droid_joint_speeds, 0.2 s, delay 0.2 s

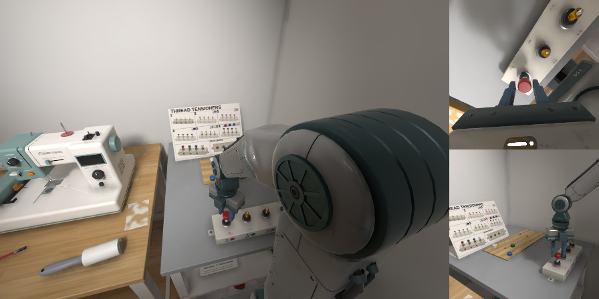R joints 12 -2 17 135 1 47 -124, 363 32 99, 0 0 -100, -78 -62 0, 36. Torso joints 444. Base. Camera 9 129 633, 79 -20 -57, -25 -97 0

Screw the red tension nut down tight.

[-0.06, 0.01, -0.07, 0.00, -0.01, -0.01, -1.41, 0.68, 0.000, 0.000, 0.000, 0.00]
